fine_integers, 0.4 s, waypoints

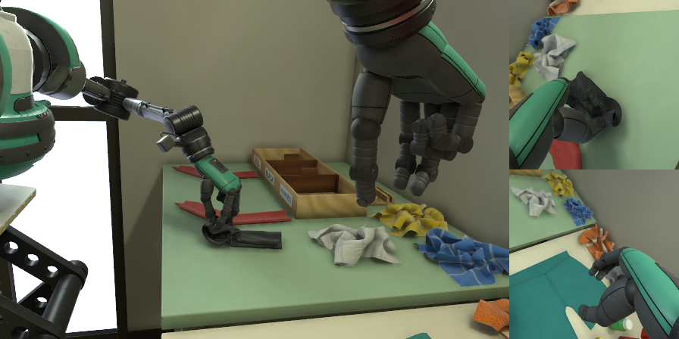R 503 -380 278, -1 1 -100, 89 45 0, 49, tips 15 15 125, 23 79 126, 6 79 126, -10 40 66, -22 39 59. L 419 117 41, -9 5 -99, -85 51 10, 0, tips 19 -43 123, 30 -55 125, 4 -49 122, -10 -43 56, -22 -42 51. Base. Camera 312 -685 377, 22 94 -26, 98 -21 4
50313,-37980,27841,-16476,-26661,-30,4932,1512,1476,12473,2332,7886,12551,624,7928,12552,-1010,4043,6579,-2170,3894,5943,41868,11701,4133,15190,-26880,-1329,0,1913,-4311,12294,3033,-5540,12550,374,-4899,12223,-1008,-4273,5593,-2186,-4204,5091,0,0,0

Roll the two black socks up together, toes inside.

50333,-37993,27807,-16470,-26655,-35,4936,1525,1454,12474,2328,7891,12548,618,7891,12547,-1024,4049,6551,-2130,3830,5868,43048,10989,5011,14935,-25510,-4090,0,2005,-7516,10475,2034,-3823,11748,517,-3868,11585,-1020,-4297,5569,-2138,-4174,5109,16,-4,1
